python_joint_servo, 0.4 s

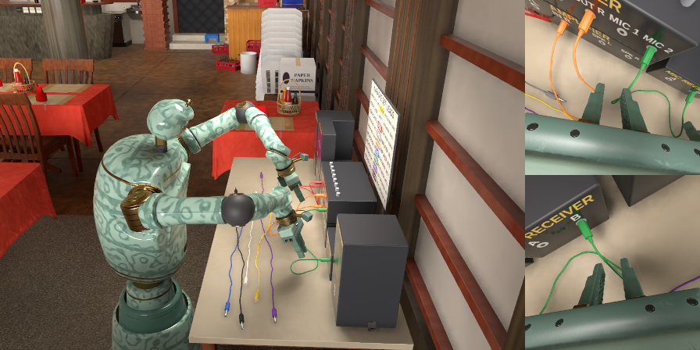R joints 115 19 -115 96 -130 83 -106, 587 -100 95, 41 -13 -90, -28 -96 1, 24. L joints 129 25 -116 100 -118 85 -115, 583 127 190, 41 11 -90, 26 -97 0, 24. Torso joints 248. Base. Camera 508 -1413 1013, -4 90 -43, 100 4 0
right.servo_j([2.008, 0.340, -2.012, 1.678, -2.267, 1.453, -1.859])
right.gripper.move(0.024)
left.servo_j([2.252, 0.434, -2.024, 1.751, -2.066, 1.479, -2.005])
left.gripper.move(0.024)
torso.move(0.248)
base.move(0.000, 0.000, 0.000)

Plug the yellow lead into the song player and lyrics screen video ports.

right.servo_j([2.042, 0.351, -2.060, 1.806, -2.350, 1.624, -1.550])
left.servo_j([2.304, 0.536, -2.079, 1.909, -2.174, 1.632, -1.729])
